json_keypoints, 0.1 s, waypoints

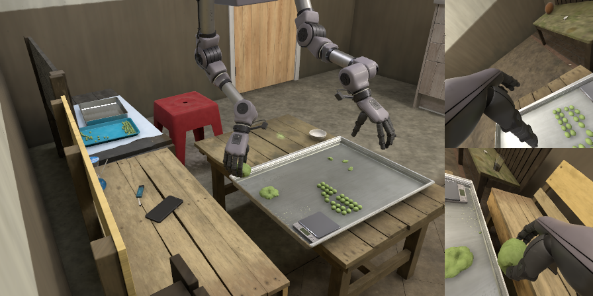R 311 -309 144, 0 0 -100, 53 -85 0, 51, tips 15 12 125, 23 78 125, 5 78 125, -13 73 122, -33 72 109. L 625 -2 285, 0 0 -100, -100 0 0, 96, tips 15 12 123, 26 -105 124, 5 -106 125, -16 -106 122, -40 -102 103. Base. Camera 1195 -1047 861, -71 52 -48, 61 79 -4
{"right": {"points": [311.2, -309.5, 263.9, 292.3, -279.2, 143.9, 330.2, -339.8, 143.9], "thumb": [14.9, 11.7, 124.9], "index": [23.3, 78.1, 125.5], "middle": [5.0, 78.1, 125.5], "ring": [-13.1, 72.7, 122.1], "little": [-33.4, 72.4, 109.2]}, "left": {"points": [625.1, -1.6, 405.1, 567.3, -1.7, 284.9, 683.3, -1.7, 285.2], "thumb": [15.0, 12.0, 123.1], "index": [25.9, -105.4, 124.4], "middle": [5.0, -106.2, 125.3], "ring": [-16.1, -106.3, 121.7], "little": [-39.7, -102.0, 103.2]}, "base": [0.0, 0.0, 0.000]}

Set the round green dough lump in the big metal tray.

{"right": {"points": [309.1, -310.4, 264.1, 294.1, -286.8, 144.2, 323.6, -334.0, 144.1], "thumb": [15.1, 15.9, 124.7], "index": [23.3, 76.3, 125.3], "middle": [5.0, 76.8, 124.8], "ring": [-13.3, 71.7, 122.0], "little": [-33.8, 72.1, 109.1]}, "left": {"points": [622.6, -2.5, 403.8, 564.7, -2.5, 283.8, 680.7, -2.5, 283.8]}, "base": [12.3, 3.8, 0.009]}
